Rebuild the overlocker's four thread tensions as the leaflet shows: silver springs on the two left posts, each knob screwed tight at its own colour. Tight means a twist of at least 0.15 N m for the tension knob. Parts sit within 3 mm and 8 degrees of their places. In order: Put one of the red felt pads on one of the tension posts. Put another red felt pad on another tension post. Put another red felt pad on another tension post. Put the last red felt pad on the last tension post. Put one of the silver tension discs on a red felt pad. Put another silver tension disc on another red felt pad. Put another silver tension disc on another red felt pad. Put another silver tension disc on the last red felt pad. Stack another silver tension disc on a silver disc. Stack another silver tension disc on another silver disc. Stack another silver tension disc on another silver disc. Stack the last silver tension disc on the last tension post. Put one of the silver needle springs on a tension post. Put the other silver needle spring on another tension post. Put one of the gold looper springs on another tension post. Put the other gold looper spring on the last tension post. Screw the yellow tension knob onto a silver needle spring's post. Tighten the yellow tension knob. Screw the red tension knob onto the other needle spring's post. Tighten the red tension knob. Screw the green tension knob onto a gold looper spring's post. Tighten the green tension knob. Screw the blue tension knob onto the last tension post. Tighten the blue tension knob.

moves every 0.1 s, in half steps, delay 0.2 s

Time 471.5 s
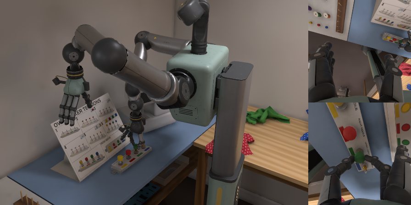C525 R482742637501600500443501582020t500480645i523591639m500518646r477590639e491621693 L431652553500600501540499592126t500576645i523426647m500426647r477426647e471576490

R503498501501612502500i500497502e508524514 Le499500503
R503498501498610501500
R503498501498612501500i500499500
R503498501500610500500
R503498501500610500500t500512495i500499500e506518508
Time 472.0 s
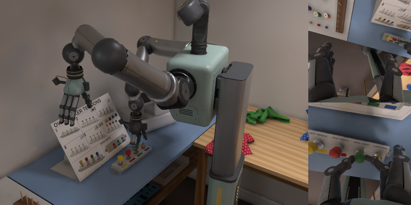C525 R482743637500600499543500590020t500480645i523586642m500518646r477584643e494629697 L431652553500600501540499592126t500576645i523426647m500426647r477426647e471576490

R503498501500612500500i500497502
R503498501500610500500i500495502
R503498501500612500500
R503498501500612500500
R503498501498610501500i500497501
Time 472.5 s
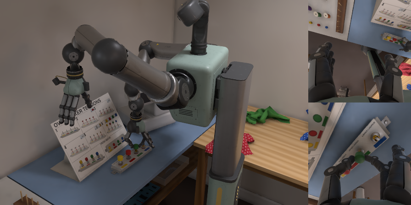C525 R482743637500600500600500508020t500480645i523582644m500518646r477584643e496636700 L431652553500600501540499592126t500576645i523426647m500426647r477426647e471576491

R503498501498610501500e509514509
R503498501500608500500e497494499
R503498501500610500500e496494495
R503498501500610500500
R503498501498612501500e501498502
